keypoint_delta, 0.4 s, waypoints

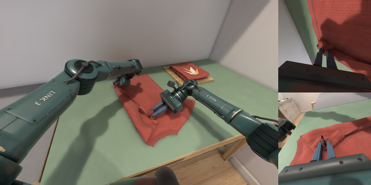R 68 409 352, -82 45 -34, -39 -3 92, 15. L -144 410 601, -61 72 34, 12 51 -85, 13. Base. Head 11 39. Camera 438, 0 63 78, 100 0 0

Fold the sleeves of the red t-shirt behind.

R519498510498500503502501494 L517500509502503497501498505 B500500499 E500501
